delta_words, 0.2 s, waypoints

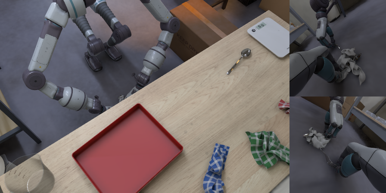R -234 1771 842, 0 100 0, 100 0 4, 0, tips 19 52 152, 26 67 154, 7 62 151. L -101 1770 973, 0 100 0, 62 0 79, 0, tips 22 -44 153, 29 -59 154, 7 -56 152. Base. Camera 1790, 0 87 50, 100 0 0

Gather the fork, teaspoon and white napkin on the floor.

R right 1 away 1 tipaway 0t502514495i502487495m499498499 L left 1 down 5 away 1 tipaway 0t503465486i499521490m500506497 B500500500
